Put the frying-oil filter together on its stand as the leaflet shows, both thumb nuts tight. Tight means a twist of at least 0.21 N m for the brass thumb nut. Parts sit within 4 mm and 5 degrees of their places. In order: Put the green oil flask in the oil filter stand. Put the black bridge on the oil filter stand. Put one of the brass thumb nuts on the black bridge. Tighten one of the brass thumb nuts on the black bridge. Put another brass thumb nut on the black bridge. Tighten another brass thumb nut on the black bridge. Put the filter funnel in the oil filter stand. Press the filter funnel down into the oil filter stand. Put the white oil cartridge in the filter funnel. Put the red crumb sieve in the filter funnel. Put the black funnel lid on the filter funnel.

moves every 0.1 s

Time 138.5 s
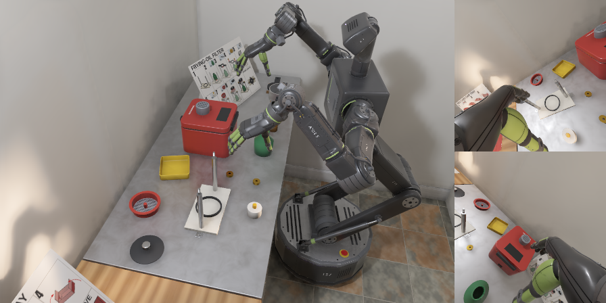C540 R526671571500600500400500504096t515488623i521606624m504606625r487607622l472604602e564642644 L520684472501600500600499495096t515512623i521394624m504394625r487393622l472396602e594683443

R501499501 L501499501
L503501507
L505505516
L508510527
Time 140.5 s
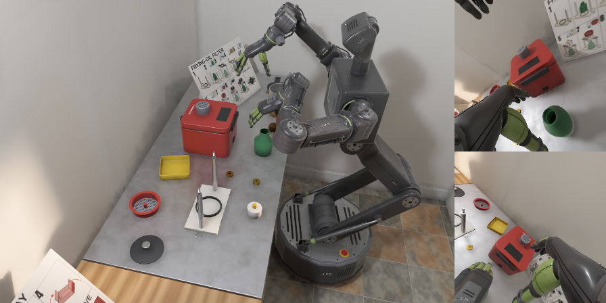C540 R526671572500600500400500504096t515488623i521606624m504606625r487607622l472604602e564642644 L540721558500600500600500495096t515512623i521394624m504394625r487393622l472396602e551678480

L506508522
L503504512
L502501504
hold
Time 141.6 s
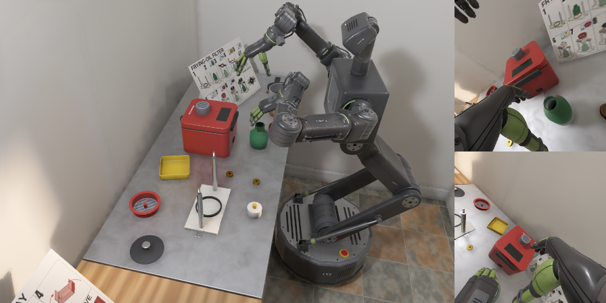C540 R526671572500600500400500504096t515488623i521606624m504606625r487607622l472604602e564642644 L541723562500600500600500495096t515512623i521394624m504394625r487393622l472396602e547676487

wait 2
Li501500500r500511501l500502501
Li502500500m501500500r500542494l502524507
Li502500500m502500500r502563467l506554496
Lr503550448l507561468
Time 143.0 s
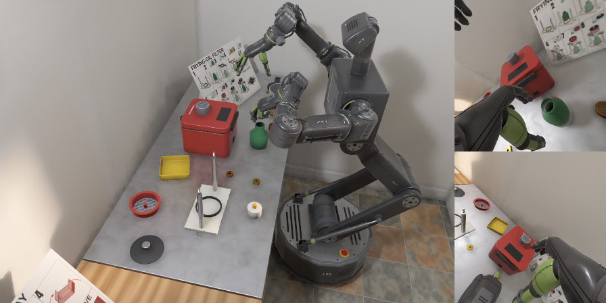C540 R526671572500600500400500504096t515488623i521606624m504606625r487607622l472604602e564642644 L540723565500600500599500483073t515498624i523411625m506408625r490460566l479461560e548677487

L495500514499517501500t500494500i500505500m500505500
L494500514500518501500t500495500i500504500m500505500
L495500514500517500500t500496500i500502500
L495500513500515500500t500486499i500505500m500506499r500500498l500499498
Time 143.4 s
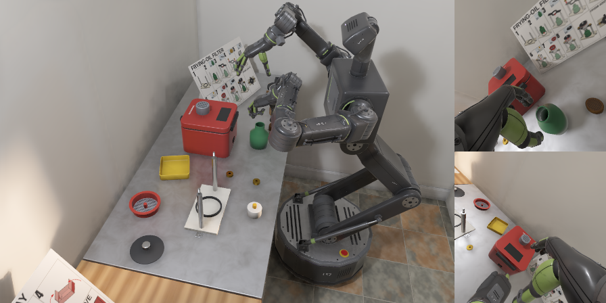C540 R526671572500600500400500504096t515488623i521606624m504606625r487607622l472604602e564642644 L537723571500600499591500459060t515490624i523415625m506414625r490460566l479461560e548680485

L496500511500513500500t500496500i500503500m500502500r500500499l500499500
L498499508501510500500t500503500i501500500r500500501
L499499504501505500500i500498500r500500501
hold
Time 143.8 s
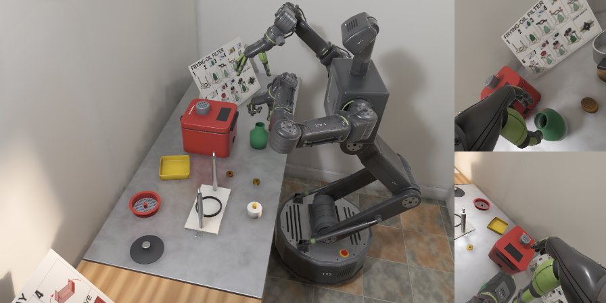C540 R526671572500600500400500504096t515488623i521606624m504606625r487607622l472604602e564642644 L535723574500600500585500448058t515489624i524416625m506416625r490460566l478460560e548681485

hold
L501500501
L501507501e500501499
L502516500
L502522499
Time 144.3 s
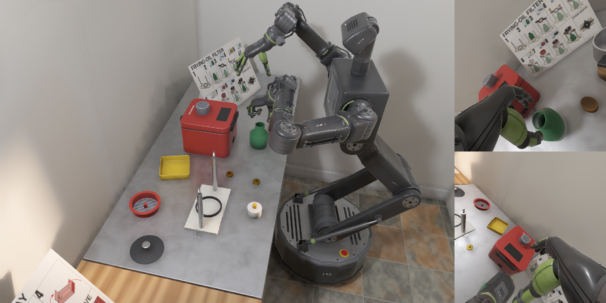C540 R526671572500600500400500504096t515488623i521606624m504606625r487607622l472604602e564642644 L535727574500600500585500448059t515490624i523416625m506416625r490460566l478460560e548683485

L501525499
L501522500
L501516501
L501508501500501501500
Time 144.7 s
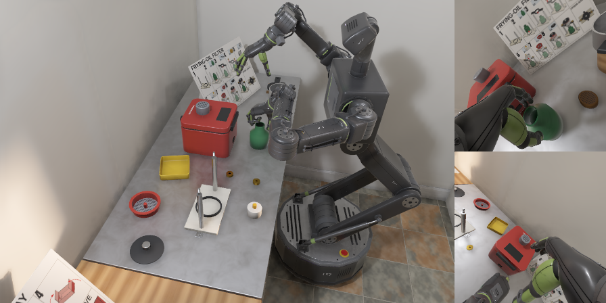C540 R526671571500600500400500504096t515488623i521606624m504606625r487607622l472604602e564642644 L535736574500600500585500448059t515490624i523416625m506416625r490460566l478460560e547689485

hold
hold
hold
Lt500494500i500505500m500505500
hold
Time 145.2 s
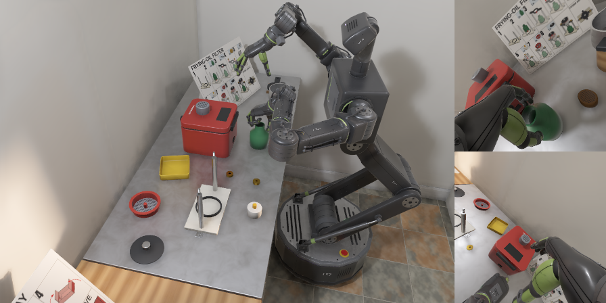C540 R526671572500600500400500504096t515488623i521606624m504606625r487607622l472604602e564642644 L535737574500600500585500447057t515489624i523417625m506417625r490460566l478460560e547689484

Li500505500m500505500
Lt500496500i500505500m500505500
Lt500496500i500505500m501505500
Li500505500m501505500
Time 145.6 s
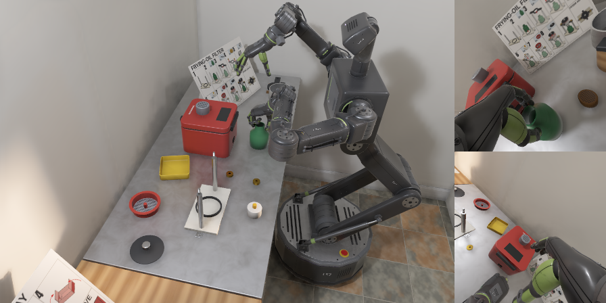C540 R526671572500600500400500504096t515488623i521606624m504606625r487607622l472604602e564642644 L535737574500600500585500447044t515483624i523424625m506424625r490460566l478460560e547689484

Lt500496500i500505500m500505500
Lt500496500i500505500m500501500
Lt500496500i500505500
Lt500495499i500503499m500504499
Lt501482496i499508498m500510497r500500498l501500498
Lt502476494i499512497m499513496r500500497
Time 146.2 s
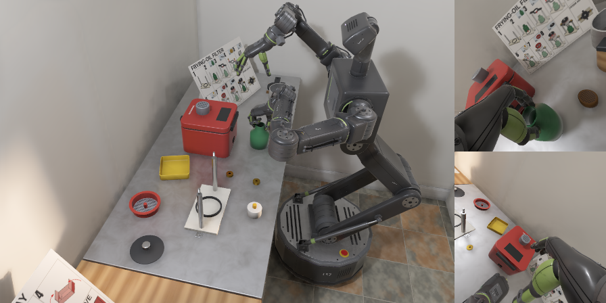C540 R526671572500600500400500504096t515488623i521606624m504606625r487607622l472604602e564642644 L535737574500600500585500447036t515479624i524429625m506428625r490460566l479460559e547689484

Lr500500497l501500497
Lt502475493i498513497m499513496r500500497
L501492500m500513496r500500497l500500498
L501480498t503474493i498513497m500514496r500500497l500500498
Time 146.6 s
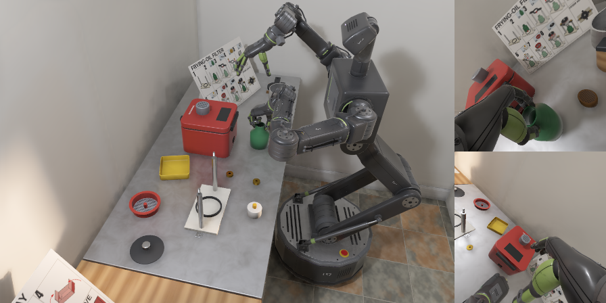C540 R526671572500600500400500504096t515488623i521606624m504606625r487607622l472604602e564642644 L535736573500600500585500447034t515478624i524430625m505429625r490460562l479460556e547689484

L499475487500501500500t503472491i498514496m500514495r500500497l500500498
L497478469500503500500t503470490i498515496m500515495r500500497l500499498
L495483455500504500500t503467488i498517495m500516494l500499498e531494451
L494486448500505500500r500499498l500499498e540496447
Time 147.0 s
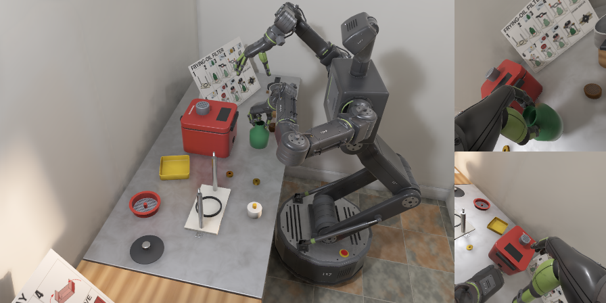C540 R526671572500600500400500504096t515488623i521606624m504606625r487607622l472604602e564642644 L534728562500600500583500444033t516478624i523430625m506429625r491460558l479459553e555685471

L494486447500505500500m500517494l500499498
L494486448499505500500t502467489r499499499
L494486450499505500500
L494487450500505500500r499499499
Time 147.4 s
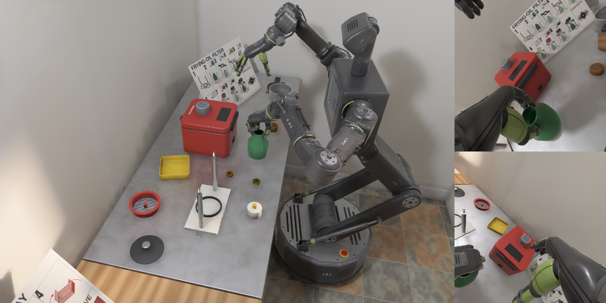C540 R526671571500600500400500504096t515488623i521606624m504606625r487607622l472604602e564642644 L532722538500600500578500438033t515478624i524430625m506429625r490459557l478458552e576686452

L494487448500505500500
L494487448499506500500
L494487450499506500500r500498499
L495488453499505500500
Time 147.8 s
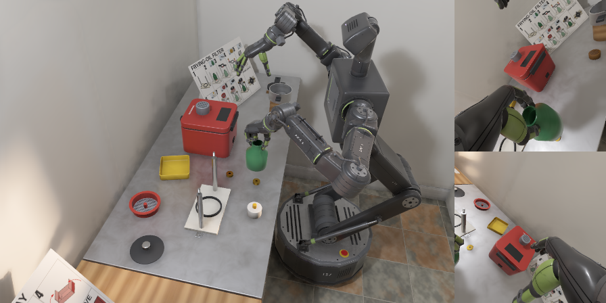C540 R526671571500600500400500504096t515488623i521606624m504606625r487607622l472604602e564642644 L529717515500600500573501432033t515478624i524430625m506429625r490458556l478458551e594688443

L495489458499504500500
L497491468499503500500
L498493481
L500496492500501500500
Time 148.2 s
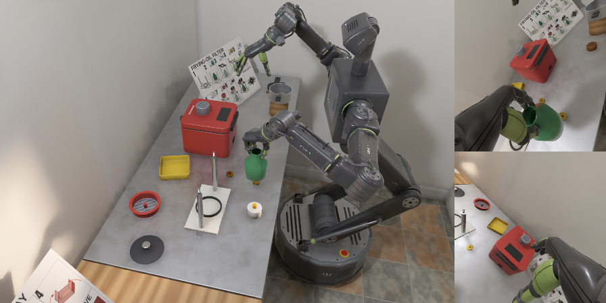C540 R526671571500600500400500504096t515488623i521606624m504606625r487607622l472604602e564642644 L528714501500600500570500429033t515478624i524430625m506429625r490457556l478458551e601689441

hold
hold
hold
hold
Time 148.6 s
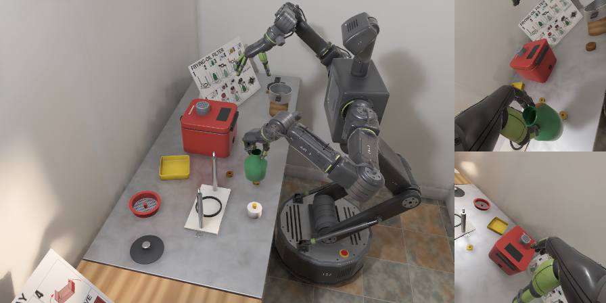C540 R526671571500600500400500504096t515488623i521606624m504606625r487607622l472604602e564642644 L528714500500600500570500428033t515478624i524430625m506429625r490457556l478458551e601689441

hold
B500505501
B501514504
B501524507
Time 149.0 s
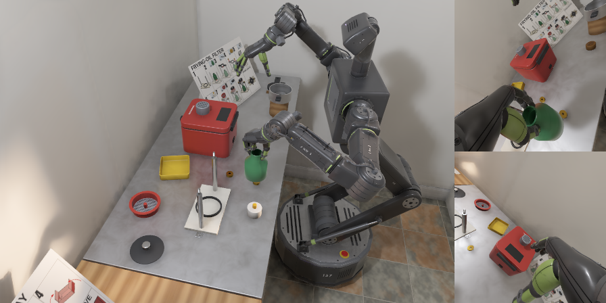C540 R525671570500600500400500504096t515488623i521606624m504606625r487607622l472604602e563642641 L528713498500600500570500428033t515478624i524430625m506429625r490457556l478458551e601689438

B501533509
B502541511
L501499498 B502547513
B502551515
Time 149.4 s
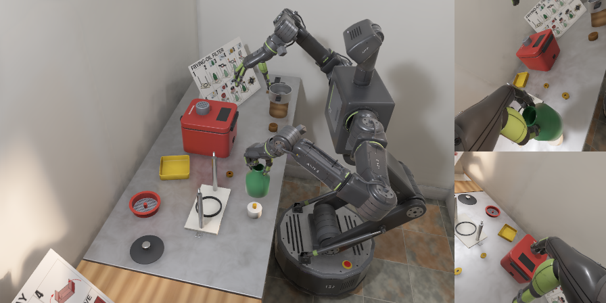C540 R524671548500600500400500500096t515488623i521606624m504606625r487607622l472604602e560642622 L529714477500600500572500431033t515478624i524430625m506429625r490457556l478458551e604689421

B502554516
B502556516
Lt501467488 B502555515
B502553514
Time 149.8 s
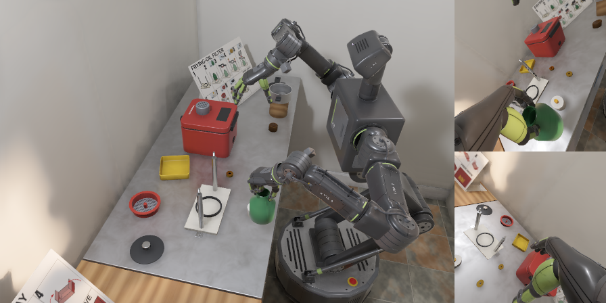C540 R523671518500600501400500496096t515488623i521606624m504606625r487607622l472604602e556642594 L532714447500600500575500434033t515478624i524430625m506429625r490457556l478458551e610689395

B502549514
B502543512
B501535510
B501527508
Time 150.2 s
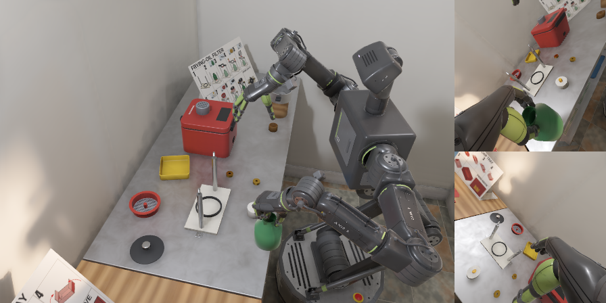C540 R524671495500600501400500492096t515488623i521606624m504606625r487607622l472604602e553642573 L535714424500600501578500437033t514478624i524430625m506428626r490457556l478458551e615689376

L501497504499500500500 B501518505
B501508502
hold
hold
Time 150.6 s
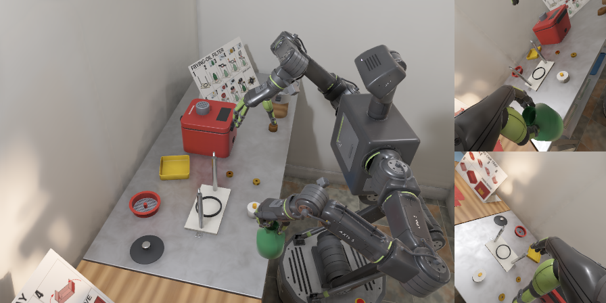C540 R524671490500600500400500491096t515488623i521606624m504606625r487607622l472604602e553642568 L535714419500600500578500438033t514478624i524430625m506428626r490457556l478458551e615688371

hold
Lt504467489
R502499498
hold
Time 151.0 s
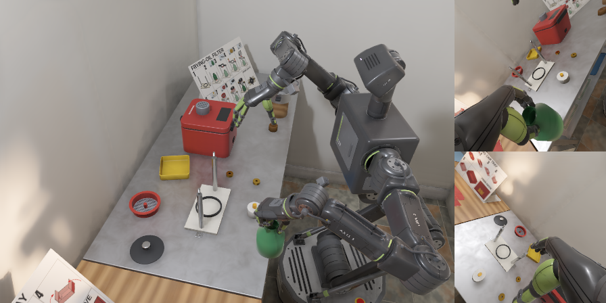C540 R524671490500600500400500491096t515488623i521606624m504606625r487607622l472604602e553642567 L535714419500600500579500438033t514478624i524430625m506429626r490457556l478458551e616689371

hold
hold
L494497510
L487496518
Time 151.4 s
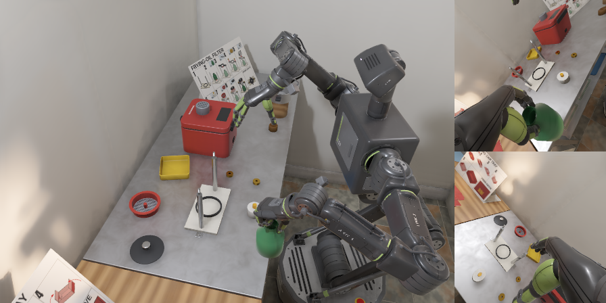C540 R524671490500600500400500491096t515488623i521606624m504606625r487607622l472604602e553642567 L534714421500600500578500438033t514478624i524430625m506429626r490457556l478458551e614688371

L479495526
L474494532
L472493536
L471494538
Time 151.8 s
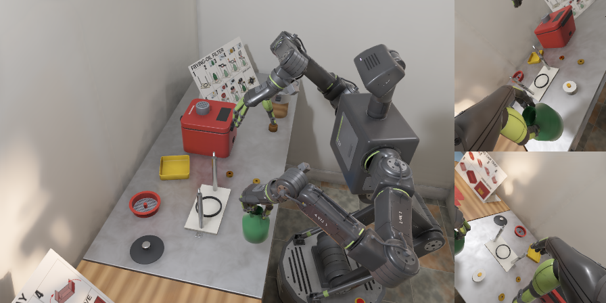C540 R524671490500600500400500491096t515488623i521606624m504606625r487607622l472604602e553642567 L523712433501600500578499438033t514478624i524430625m506429626r490457556l478458551e597687375

L470497539
L470500539e460494522
L471504538e464494523
L471507537
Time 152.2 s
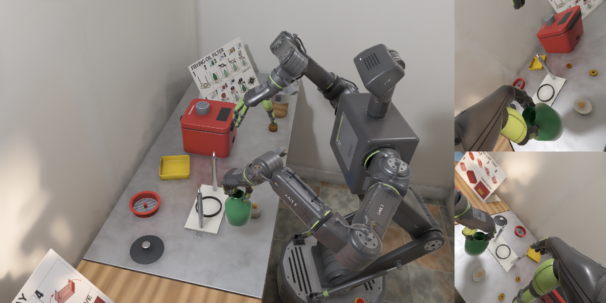C540 R524671490500600500400500491096t515488623i521606624m504606625r487607622l472604602e553642567 L509713449501600499578499438033t514478624i524430625m506429626r490457556l478458551e579685384

L471512537
L472515536
L472516536
L473516535
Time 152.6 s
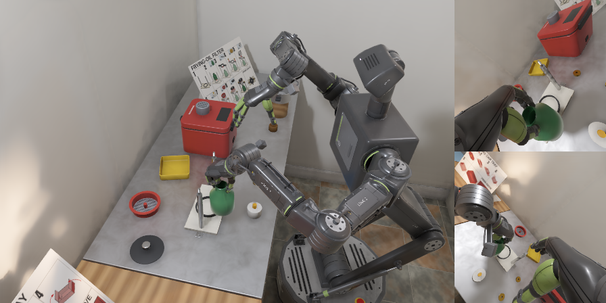C540 R524671490500600500400500491096t515488623i521606624m504606625r487607622l472604602e553642567 L496719465501600499578499438033t514478624i524430625m506429626r490457556l478458551e565686397

L474517533
L478517528
L486517518e488506518
L495516507e496506506
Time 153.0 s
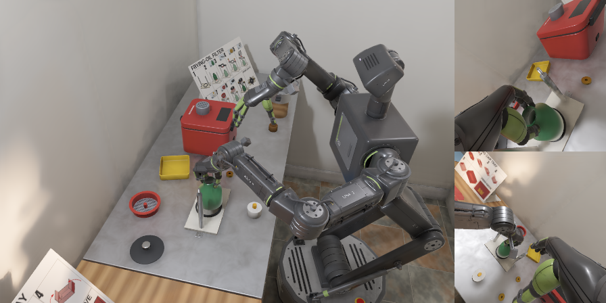C540 R524671490500600500400500491096t515488623i521606624m504606625r487607622l472604602e553642567 L486728477501600499578499438033t514478624i524430625m506429626r490457556l478458551e556689408

L500509501e500505500
Le500501500
hold
R501499501 L501498501
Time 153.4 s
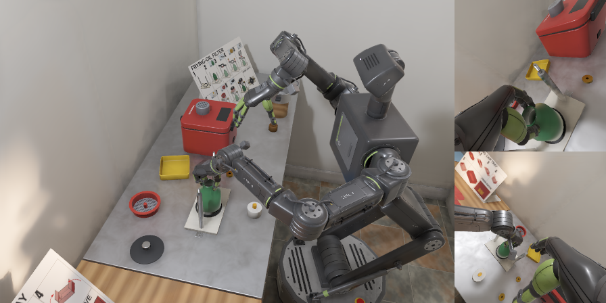C540 R524671490500600500400500491096t515488623i521606624m504606625r487607622l472604602e553642567 L485730477500600499579500438033t514478624i524430625m506429626r490457556l478458551e556690408

L500499501
L499500500
L498502500500500501500
L499503500
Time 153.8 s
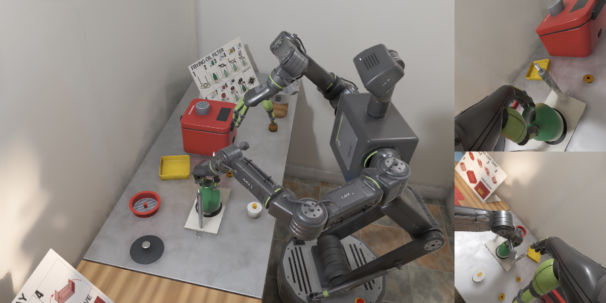C540 R524671490500600500400500491096t515488623i521606624m504606625r487607622l472604602e553642567 L484731477499600499579500438033t514478624i524430625m506429626r490457556l478458551e556691408

L500503500
L501503501
L501504501
L501504501
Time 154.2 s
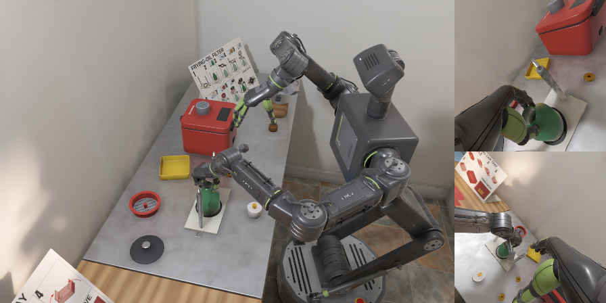C540 R524671490500600500400500491096t515488623i521606624m504606625r487607622l472604602e553642567 L484734477499600499579500438033t514478624i524430625m506429626r490457556l478458551e556692408

L501502501
L501501501
L501502500
L501503500t505467489i497518495m501518493
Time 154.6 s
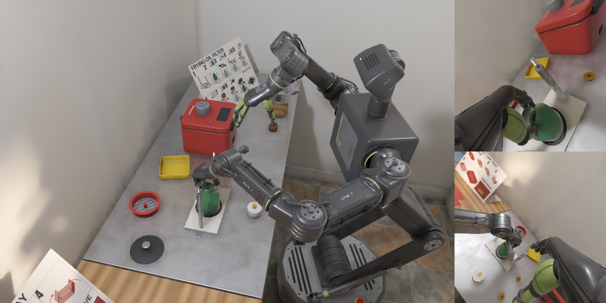C540 R524671490500600500400500491096t515488623i521606624m504606625r487607622l472604602e553642567 L484734477499600500579501438033t514478624i524430625m506429626r490457556l478458551e556692408

hold
L501499501500500500500
hold
L501499501m499517494
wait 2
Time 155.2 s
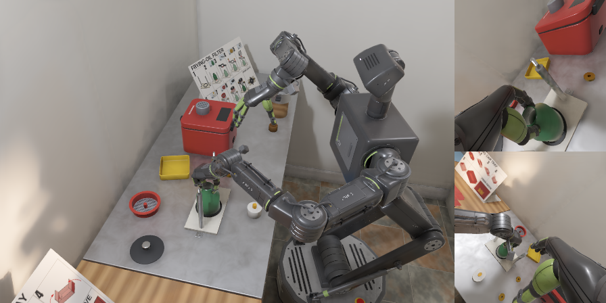C540 R524671490500600500400500491096t515488623i521606624m504606625r487607622l472604602e553642567 L484734477499600500578501438034t516478624i523430625m507429625r490457556l478458551e556692408

hold
R501499511 L501499500t502473492i498514496m500514495
R501500522500501500500 Lt501489498i499505499m500505499
R501501533500502500500 Lt500501500i500499500m500499500
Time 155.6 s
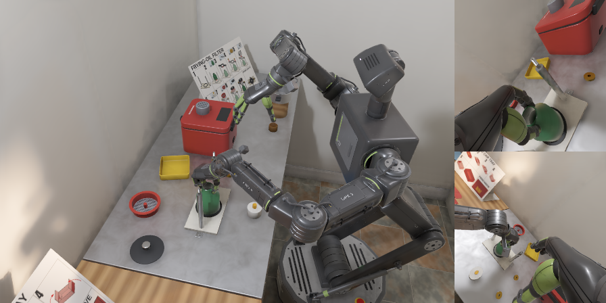C540 R524671496499600500400499492096t515488623i521606624m504606625r487607622l472604602e553643571 L484734476499600500578501438035t516479624i523429625m507428626r490457556l478458551e556692408

R501501541500502500500 Lt500503500i500497500m500497500
R501502547500503500500 Lt500504500i500495500m500495500
R501502550500503500500 L501497501t500514500i500485500m500485500r500500503l500501503
R501502551500502499500 L501488501t500524500i500475500m500475500r500502506
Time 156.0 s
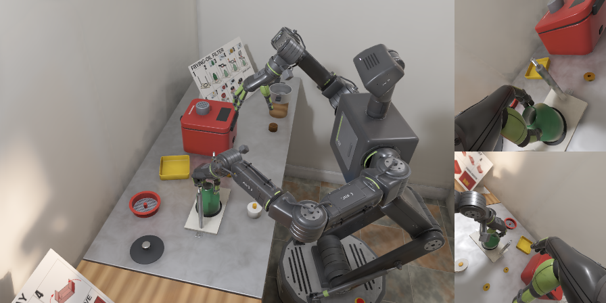C540 R524673516499600500400499496096t515488623i521606624m504606625r487607622l472604602e556647588 L484734477499600500579501438056t516489625i523418626m507417626r490457558l478459553e556692408

R501502551500502499500 L501477501500499500500t500526499i500472498m500472499r500504505l501502506
R501501551500503500500 L500473503500496500500t499519498i500482498r500502505
R501501550500503500500e520515537 L499474506500493500500i500492499r500499503l500500503
R501502549501503500500e522515535 L498476510500489500500r500499503l500500502
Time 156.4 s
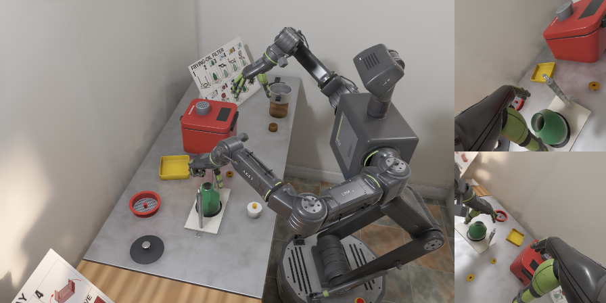C540 R523674539500600499400500500096t515488623i521606624m504606625r487607622l472604602e563654606 L483723478499600500583501444096t515512623i524394624m507394625r490459564l478460558e555687410

R501502549501503500500 L497477512500485500500r500500502
R501502550500503500500 L497478513500483500500
R501502550500503500500 L497478513500483500500r500501501l501500501
R501501547 L497478513500483500500
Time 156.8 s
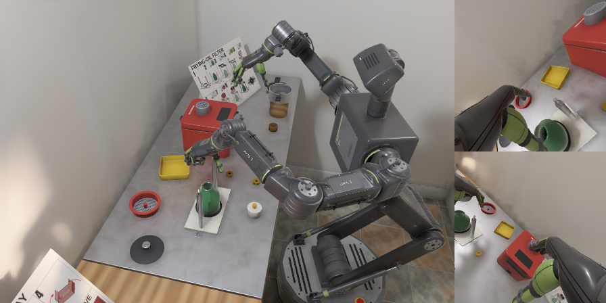C540 R523675561499600499400499504096t515488623i521606624m504606625r487607622l472604602e573663620 L482714484499600499594500467096t515513623i523394624m507393625r490460566l479461559e552680417

R501501542501502500500 L497479513500483500500
R501501533 L497480513500483500500e495480525
R501500523500502500500 L497481512500484500500
R501499511 L497483512501484500500
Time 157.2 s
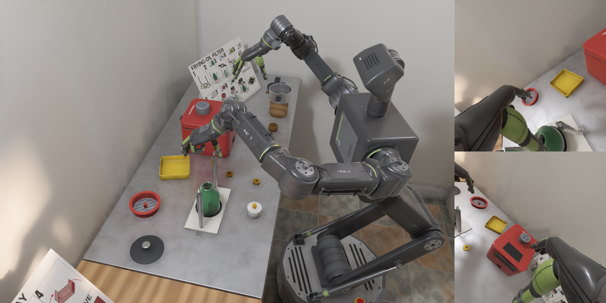C540 R523676574500600499400500507096t515488623i521606624m504606625r487607622l472604602e580669627 L480705490500600500600500492096t515513623i523394624m507393625r490460566l479461560e550672427

R501499503 L496486513500483500500
L495487515500484500500
L495489519500484500500
L495491522500484500500
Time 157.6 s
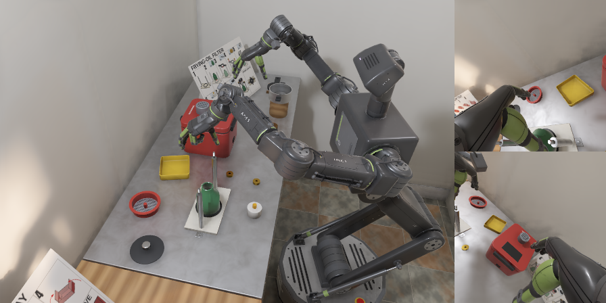C540 R522676575500600500400500507096t515488623i521606624m504606625r487607622l472604602e581670627 L477701498500600500599500517096t515513623i523394624m507393625r490460566l479461560e548668441

L494494523500484500500
L494497522500484500500
L494499520500485500500
L495499516500487501500
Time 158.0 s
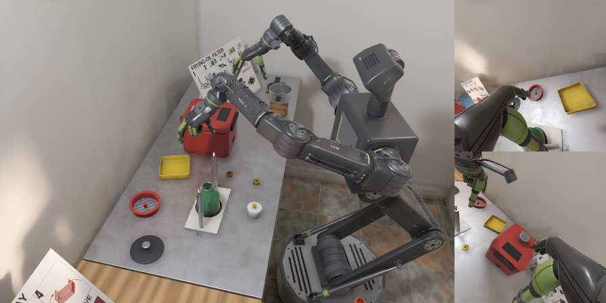C540 R522676575500600500400500507096t515488623i521606624m504606625r487607622l472604602e581670627 L473700508501600500592499540096t515513623i523394624m507393625r490460566l479461560e549667462

L498499512500490501500
L500499506
hold
hold
